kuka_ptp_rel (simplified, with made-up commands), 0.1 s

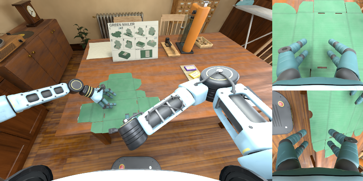R joints 84 10 -108 130 52 -90 117, 299 21 53, 41 5 -91, 91 11 41, 55, tips 19 -36 131, 19 35 131, -19 36 131, -19 -36 131. L joints 70 62 -96 100 121 -42 21, 465 148 29, 9 -70 -71, -99 -12 0, 54, tips 19 35 131, 19 -35 131, -19 -35 131, -19 36 131. Torso joints 625. Base. Head 0 52. Camera 126 1 558, 62 0 -78, 0 -100 0

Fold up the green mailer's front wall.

R: PTP_REL {A1 -0.15, A2 -0.08, A3 -0.22, A4 -0.13, A5 -0.24, A6 0.09, A7 0.06}
R: GRIP(55.2)
L: GRIP(54.8)
